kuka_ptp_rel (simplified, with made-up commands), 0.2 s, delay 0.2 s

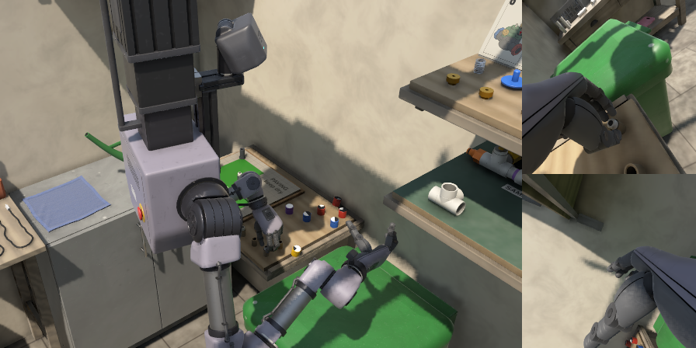R joints -12 26 134 56 -27 82, 479 -197 371, 36 91 21, 93 -32 -19, 96, tips 15 -12 123, 26 105 124, 5 106 125, -16 106 122, -40 102 103. L joints -10 0 120 35 -98 -66, 337 167 58, 0 0 -100, -26 97 0, 22, tips 15 -28 124, 22 -65 125, 5 -65 125, -11 -40 66, -27 -38 59. Torso joints 589. Base. Camera -276 -1206 1385, 33 76 -57, 92 -40 0

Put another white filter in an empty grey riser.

L: GRIP(18.1)
L: SET_thumb({thumb_x 0.0, thumb_y -1.2, thumb_z 0.5})
L: SET_index({index_x -0.2, index_y 2.2, index_z -0.5})
L: SET_ring({ring_x 0.1, ring_y 0.5, ring_z 1.1})
